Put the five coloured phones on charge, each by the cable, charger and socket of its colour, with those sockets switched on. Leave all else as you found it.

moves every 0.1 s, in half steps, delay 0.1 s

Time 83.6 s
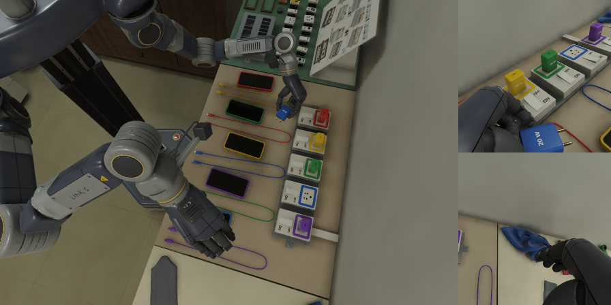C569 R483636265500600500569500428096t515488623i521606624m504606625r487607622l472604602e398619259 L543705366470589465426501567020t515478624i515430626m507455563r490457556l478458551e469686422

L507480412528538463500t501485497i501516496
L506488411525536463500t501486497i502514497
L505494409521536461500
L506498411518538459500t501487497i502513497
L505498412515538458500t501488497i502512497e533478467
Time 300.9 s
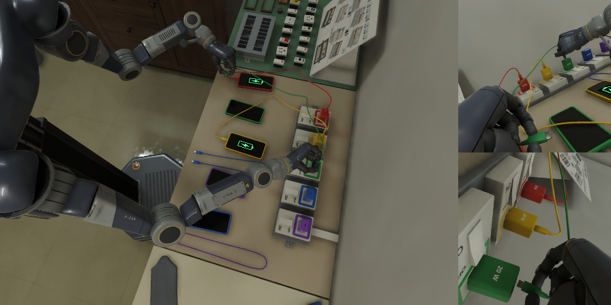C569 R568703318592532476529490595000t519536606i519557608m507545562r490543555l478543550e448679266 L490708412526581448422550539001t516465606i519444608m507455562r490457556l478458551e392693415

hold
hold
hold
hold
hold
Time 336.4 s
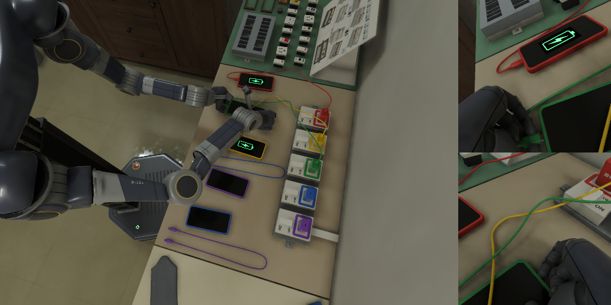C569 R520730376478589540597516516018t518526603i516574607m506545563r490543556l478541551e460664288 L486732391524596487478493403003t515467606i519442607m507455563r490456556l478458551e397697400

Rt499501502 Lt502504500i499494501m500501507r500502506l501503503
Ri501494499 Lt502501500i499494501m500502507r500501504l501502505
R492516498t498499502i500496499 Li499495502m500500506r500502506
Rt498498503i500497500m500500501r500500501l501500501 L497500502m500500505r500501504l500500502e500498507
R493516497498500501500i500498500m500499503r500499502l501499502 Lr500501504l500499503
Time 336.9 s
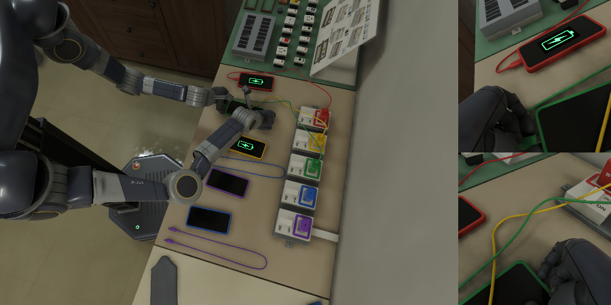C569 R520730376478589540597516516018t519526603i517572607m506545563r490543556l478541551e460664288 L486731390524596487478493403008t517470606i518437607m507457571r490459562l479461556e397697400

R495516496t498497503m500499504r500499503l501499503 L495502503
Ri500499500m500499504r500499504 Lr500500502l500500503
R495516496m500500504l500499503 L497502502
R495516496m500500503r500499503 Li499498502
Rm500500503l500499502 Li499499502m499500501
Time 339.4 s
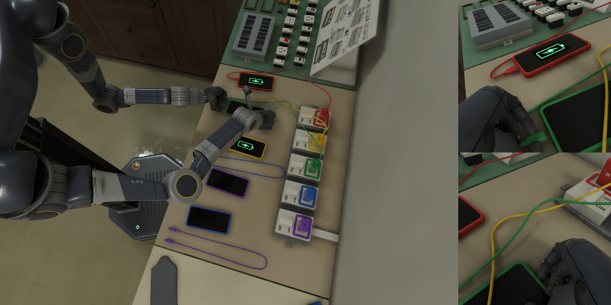C569 R520730376478589540597517516018t519524604i517571607m506544572r490541565l479540558e460664289 L484731391541590483462500407000t518465606i518443607m506457570r490459562l479461556e376701384

L500504500500500500500m500500497r500500497l500500498
hold
Lm500500497r500499497l500499498
hold
hold
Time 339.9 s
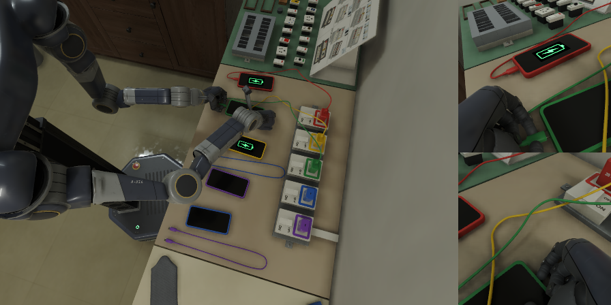C569 R520730376478589540597517516018t519525604i517571607m506544572r490541565l479540558e460664289 L484731391542589483462500407000t518465606i519443608m506457566r490459558l479460553e376701383

L501504497499492498500t503477484i505523484m500499498r500499498l500499499
L503504493498484494500
R493516497 L505506489494478492500
R492516498 L507506485494476492500t503476484i505523483m500499499r499499499l500499499
R488516501 L509506484498482497500
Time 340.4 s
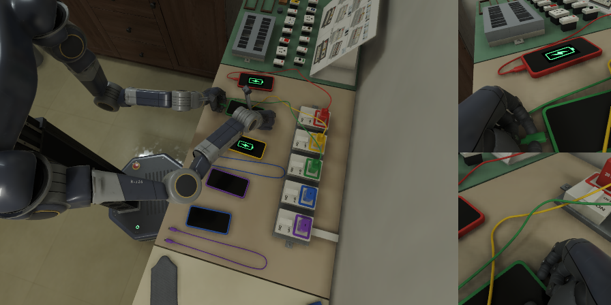C569 R520730376478589540597517516017t519525603i517572607m506544572r490541565l479540558e460664289 L485731390548587489477500403000t516464605i518442608m506456563r490458557l478459551e379701387

R487518502 L510506486500490500500
R485518503t498497503i500498500 L511504488501498502500
R482518505t498499503i501496500r500500499l500500499 L509504489499502503500
R482518505t498501502i501493499m500500497r500500497l500500498
R482518505t498503501i501490498l501500497 L509506489498502497500
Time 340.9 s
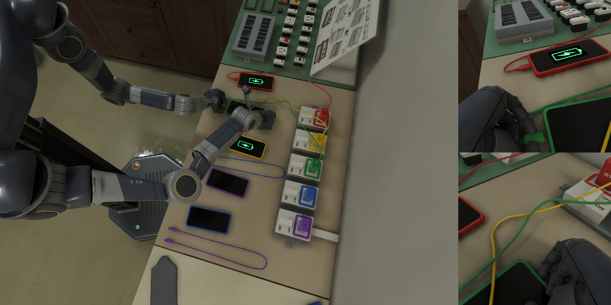C569 R519730376479589540597516515017t519526604i516574607m506544572r490541564l478540558e460664288 L485731390547588492482501402000t515463605i518442609m506455563r490457556l478458551e383701392

R483520507m500500497r500500497e499500503 L509506489498500497500
Rm500500497r500500497l501501498e499500506
Rm500500497l500501498
Ri502490498m500500497r500501497l500501498
Rt499502501m500500497l500500498
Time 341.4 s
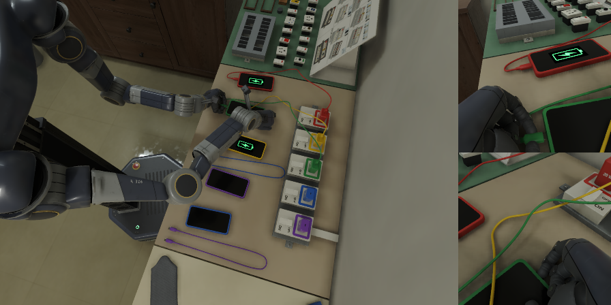C569 R519730376479589540598516515017t518527604i516574607m506544567r490541560l479540554e461664288 L485731390549587492484500401000t515463605i518442609m506455563r490457556l478458551e383701392

Rm500500497r500501497l500501498
Rm500501498l500501498
Ri501491498r500501498 L510506490497504495500
L510506490494504492500
L512508489492502491500
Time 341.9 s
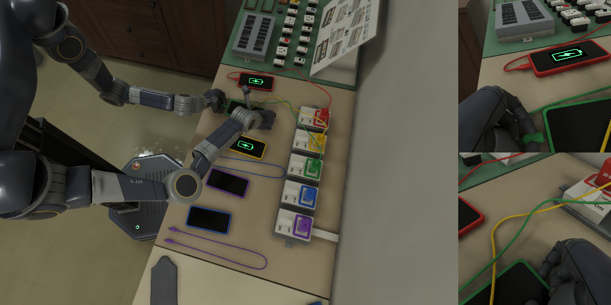C569 R519730376479589540598516515018t518527603i516575607m506545563r490542556l478542551e461664288 L486731390550586491483500401000t515463605i518442608m506455563r490457556l478458551e382701391

L512508489492500491500
R481520508 L514508488
Ri502489498m500500499r499501500 L514508488500502500500
Rt499502502 L514508488501504502500
R481520508t499503501i502487497 L515506490501504502500
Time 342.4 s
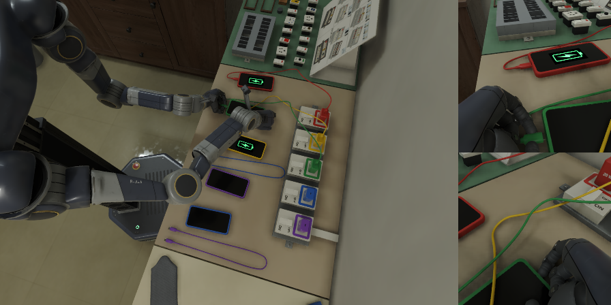C569 R519730376479589540598516515017t518528603i516575607m506545563r490543556l478542551e460664288 L486731389553584490484498401000t514463605i518442608m506455563r489457556l478458551e380701389

hold
L514508488496502498500
hold
hold
L512508489499504498500
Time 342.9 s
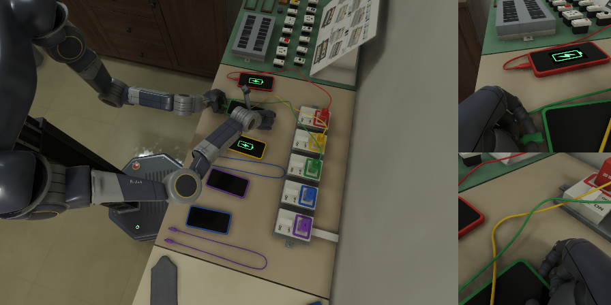C569 R519730376479589540598516515017t518528603i516575608m506545562r489543556l478542551e460664288 L486731389553584490485498401000t514463605i518442608m506455563r489457556l478458551e381701390

hold
hold
L515508490497504499500
L515508490496504501500
L515508490494502502500
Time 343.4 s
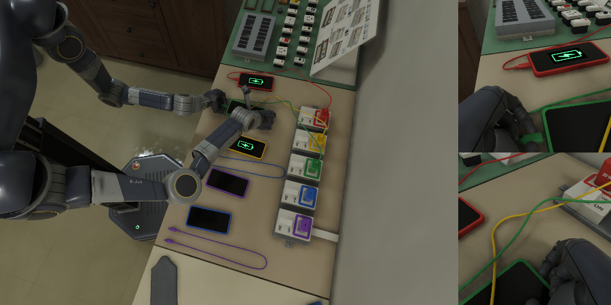C569 R519730376479589540598516515016t518528603i516576608m506545562r489543556l478542551e461664288 L486731389552584489484497401000t514463605i518442608m506455563r489457556l478458551e381701390

L515508490494502502500
L515508490
L516508489498504501500e520496522
L516506489501504502500e523496526
L515506490501504502500
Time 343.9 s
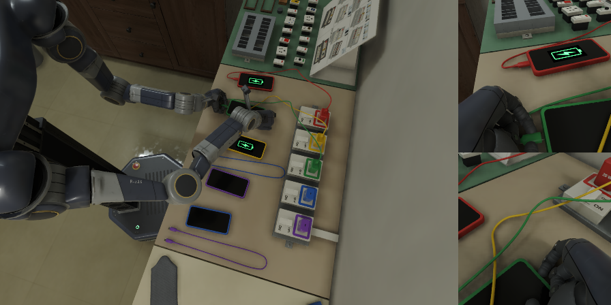C569 R520730376479589540598516515016t518529603i516576608m506545562r489543556l478542551e461664288 L487731389551585488484495401000t513463604i518442608m506455563r490457556l478458551e383701392

hold
L515508490498502497500
hold
hold
L512508489497504499500
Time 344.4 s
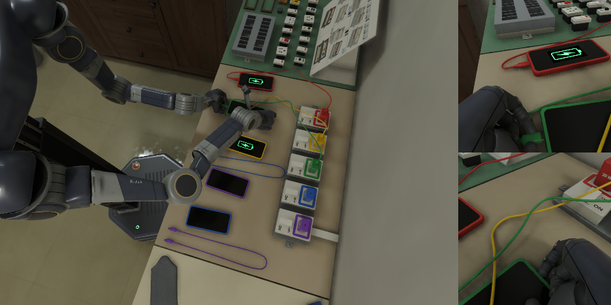C569 R520730376480589540598516515016t518529603i516576608m506545562r489543556l478542551e461664288 L487731389551585489485496401000t513463604i518442608m506455563r490457556l478458551e384700393

hold
hold
L515506490498504501500
L515506490497504502500
L515506490495504503500
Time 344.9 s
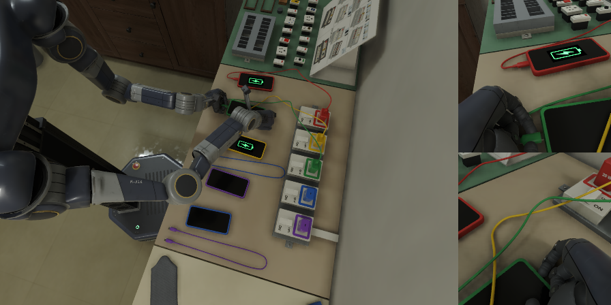C569 R520730376479589540598516515016t518529603i516576608m506545562r489543556l478542551e461664288 L487731389549586488485495401000t513463604i518442608m506455563r490457556l478458551e385700394

L515506490496502501500
L515506490498502501500
L515506490
L516506489501506502500
hold
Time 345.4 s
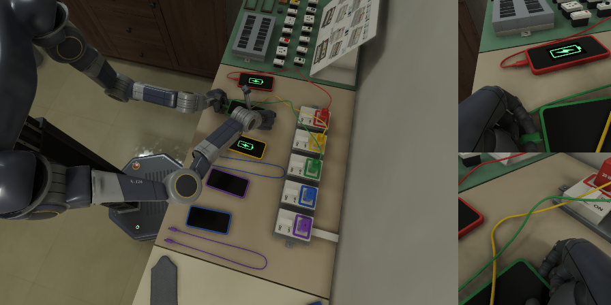C569 R520730376479589540598516515016t518529603i516576608m506545562r489543556l478542551e461664288 L487731389548587487485494401000t512462604i518442608m506455563r490457556l478458551e386700395

hold
L513506491499502498500
hold
hold
hold
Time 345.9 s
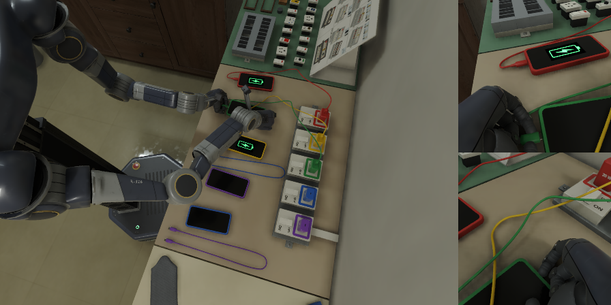C569 R520730376479589540598516515016t518529603i516576608m506545562r489543556l478542551e461664288 L487731389547587487485494401000t512462604i518442608m506455563r490457556l478458551e387700395

L515504490497504502500
hold
L515504490497502502500
L515504490497502502500
hold
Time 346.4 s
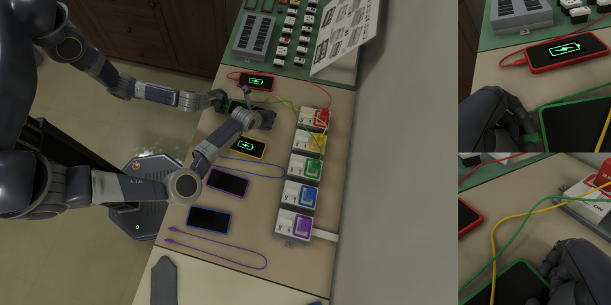C569 R520730376480589540598516515016t518529603i516576608m506545562r489543556l478542551e461664288 L488731389545588486485492401000t512462604i518442608m506455563r490457556l478458551e389700396

L515504490501504502500
Rt499502501
L515504490501504502500
L515504490500504500500
L513504491498502497500
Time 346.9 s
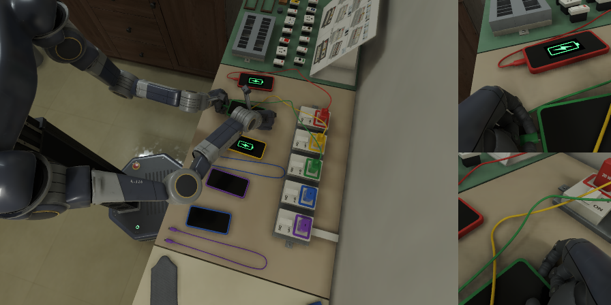C569 R520730376480589540598516515016t518529603i516576608m506545562r489543556l478542551e461664288 L488731388543589486485492401000t511462604i519443607m506455563r490457556l478458551e391699398

hold
hold
hold
Lt509481488i504521486m500500501l500501501
R480520506 L510504493t508491495i502511493m500501505r500500502l501502502
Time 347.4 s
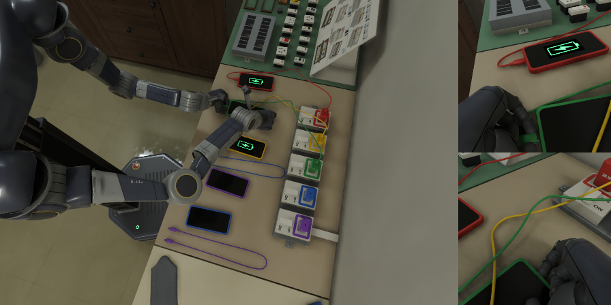C569 R520730376480589540598516515016t518529603i516576608m506545562r489543556l478542551e461664288 L488731388544589486485492401000t511462604i519443607m506455563r490457556l478458551e390699397

R482520505 L508502494t507502501i500499499m500501508r500502507l501501505
R485520503 L507502495t506507502i499494501m500499507r500502506l501502505
R488520501 L503500498t505507502i499493501m500502505
R490518500t499501502i502488497 L501500502t505507502i499494502m500501505r500500504l500500502
R489518498t498499502i501491498 L499500503i499494502m500501504r500500505l500500502
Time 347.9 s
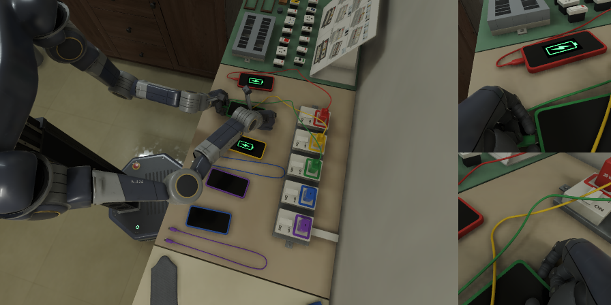C569 R520730376479589540597516516015t519529603i516573607m506545562r489543556l478542551e461664288 L488731388544589486484492402005t514468605i518439606m507456572r490460562l478461556e390699397

R491518497t498498503i501493499 Lt506504502r501500505
Rt498497503i501495499m500500501 Lt506503502i499496503r500500506l501501502
Rt498496502i501496499m500500502r500499501l501500501 Ll501500501
Ri501497499m500499503r500499502l501499502 Lt507502502r500499503l501500501
Rt497495503m500499504r500499503l501499503 Lr500499502l500500501
